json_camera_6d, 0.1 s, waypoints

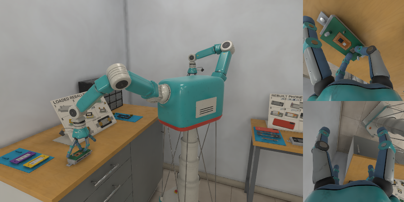R 363 -172 1674, 2 97 26, -82 16 -55, 126, tips 0 -73 123, 72 0 123, 0 72 123, -72 0 123. L -366 256 991, 2 97 25, -90 -9 42, 12, tips 0 13 122, 94 0 110, 0 -13 122, -92 0 112. Base. Camera 536, -2 -97 -26
{"right": {"position": [0.363, -0.172, 1.674], "rotation": [0.576, 0.203, -0.792, -0.817, 0.163, -0.553], "gripper": 0.126, "thumb": [0.000, -0.073, 0.123], "index": [0.072, 0.000, 0.123], "middle": [0.000, 0.072, 0.123], "ring": [-0.072, 0.000, 0.123]}, "left": {"position": [-0.366, 0.256, 0.991], "rotation": [-0.430, 0.237, -0.871, -0.903, -0.092, 0.421], "gripper": 0.012, "thumb": [0.000, 0.013, 0.122], "index": [0.094, 0.000, 0.110], "middle": [0.000, -0.013, 0.122], "ring": [-0.092, 0.000, 0.112]}, "base": [0.000, 0.000, 0.000]}

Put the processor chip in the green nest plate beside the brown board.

{"right": {"position": [0.363, -0.172, 1.673], "rotation": [0.576, 0.203, -0.792, -0.817, 0.163, -0.553], "gripper": 0.126, "thumb": [0.000, -0.073, 0.123], "index": [0.072, 0.000, 0.123], "middle": [0.000, 0.072, 0.123], "ring": [-0.072, 0.000, 0.123]}, "left": {"position": [-0.366, 0.257, 0.992], "rotation": [-0.430, 0.237, -0.871, -0.903, -0.091, 0.421], "gripper": 0.020, "thumb": [0.000, 0.017, 0.124], "index": [0.097, 0.000, 0.108], "middle": [0.000, -0.015, 0.124], "ring": [-0.095, 0.000, 0.109]}, "base": [0.000, 0.000, 0.000]}
